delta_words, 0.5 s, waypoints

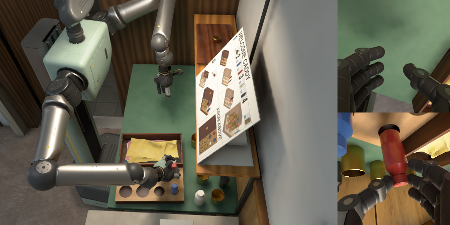R 23 1139 596, 44 71 55, -71 -10 70, 16, tips 0 -9 144, 23 27 147, 0 25 148, -23 28 147. L -20 1093 990, 0 100 0, 31 0 -95, 26, tips 0 22 145, 23 -21 147, 0 -21 147, -23 -21 146. Base. Camera 2065, 0 78 62, 100 0 0

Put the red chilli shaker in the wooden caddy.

R down 2 tipaway 2 ccw 2 tipleft 1 close 15t500511495i500500500m500485496r500500500 L right 0 open 1t500500500i500500500m500500500r500500500 B500500500
